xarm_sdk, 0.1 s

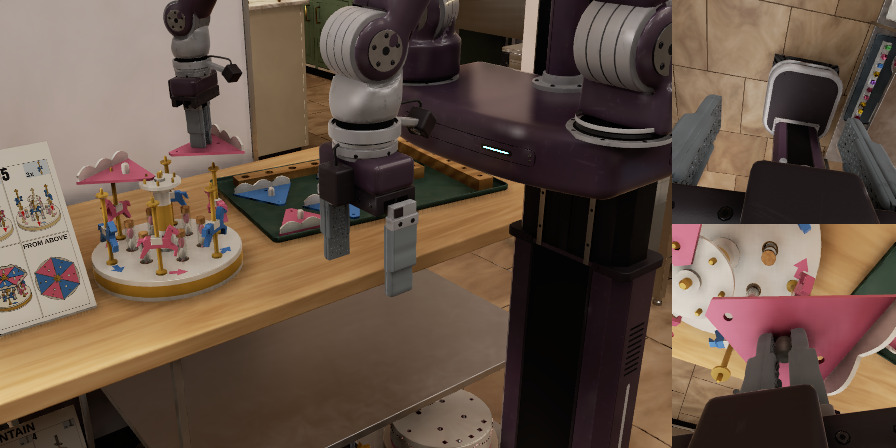R 280 -548 1035, -2 1 -100, -81 -59 1, 13. L 440 168 1107, 0 0 -100, 0 -100 0, 94. Base. Camera 880 745 1466, -53 -75 -40, -81 58 -2
right.set_servo_cartesian([279.6, -548.3, 1035.3, 179.4, 0.9, -53.7])
right.set_gripper_position(116)
left.set_servo_cartesian([440.2, 167.6, 1106.8, -179.9, 0.1, 0.0])
left.set_gripper_position(850)
base.move(0.0, 0.0, 0.0)

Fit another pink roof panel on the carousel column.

right.set_servo_cartesian([293.8, -548.7, 1017.5, 179.6, 0.3, -50.7])
right.set_gripper_position(61)
left.set_servo_cartesian([439.6, 167.4, 1107.1, -179.9, 0.0, 0.0])
